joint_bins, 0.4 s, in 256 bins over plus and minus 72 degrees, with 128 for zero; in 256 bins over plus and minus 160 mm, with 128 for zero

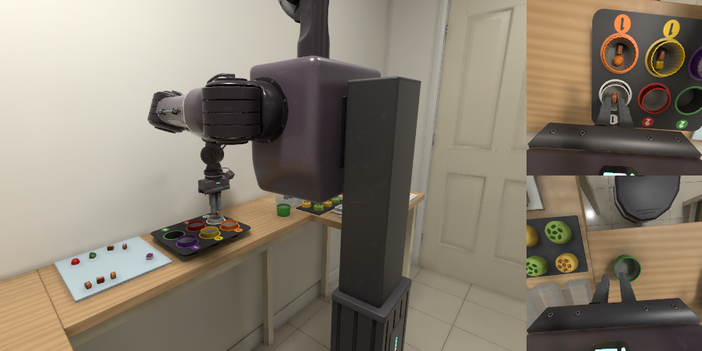R joints 104 76 -121 110 -70 0 124, 404 -364 77, 0 7 -100, 3 100 7, 18. L joints 91 -6 -110 62 -73 10 157, 515 -62 75, 0 0 -100, 3 100 0, 11. Torso joints 797. Base. Camera -316 565 442, 66 -71 -23, -74 -68 -2

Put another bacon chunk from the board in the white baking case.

128 128 128 128 128 128 129 42 128 129 128 129 128 128 128 22 128 128 128 128
